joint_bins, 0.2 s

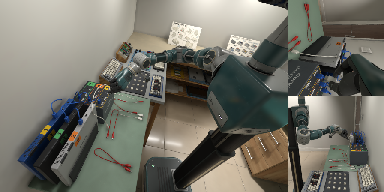R joints 12 67 -22 122 70 -36 -65, 518 -203 239, 75 -5 -66, 10 99 3, 3, tips 17 33 125, 16 59 126, 7 45 62, -10 43 56, -22 42 51. Torso joints 793. Base. Camera 440 329 716, -14 -72 -68, -99 4 16

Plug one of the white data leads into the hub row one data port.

119 121 128 117 114 153 112 0 129 129 127 129 127 127 128 128 128 128 128 128 128 128 128 128 128 128 128
